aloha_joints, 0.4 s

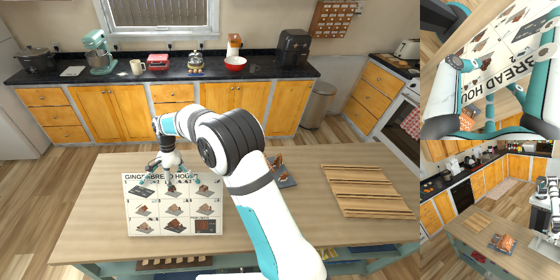R joints -32 42 83 7 65 29, 536 331 1101, -21 0 -98, 98 -1 -21, 63, tips 0 -39 147, 113 -37 129, 23 32 147, -23 32 147, -113 -37 129. Torso joints 843. Base. Camera 26 187 1794, 73 -2 -68, -3 -100 0
[-0.556, 0.730, 1.445, 0.125, 1.142, 0.507, 0.40, 0.000, -0.039, 0.147, 0.113, -0.037, 0.129, 0.023, 0.032, 0.147, -0.023, 0.032, 0.147, -0.113, -0.037, 0.129, 0.843, 0.000, 0.000, 0.000]

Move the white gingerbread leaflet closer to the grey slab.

[-0.556, 0.730, 1.445, 0.125, 1.142, 0.507, 0.31, 0.000, -0.031, 0.147, 0.113, -0.036, 0.129, 0.019, 0.026, 0.147, -0.019, 0.026, 0.147, -0.113, -0.037, 0.129, 0.843, 0.000, 0.000, 0.000]
